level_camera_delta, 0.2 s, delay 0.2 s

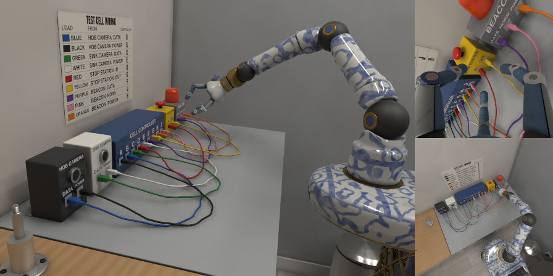R -35 301 1307, -76 62 19, 61 78 -15, 68, tips 0 -42 146, 36 21 147, -36 21 147. Base. Camera 433, 2 32 95, 100 -7 0

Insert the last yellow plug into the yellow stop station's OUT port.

R578459481494500475502t500499500i501501500m499501500
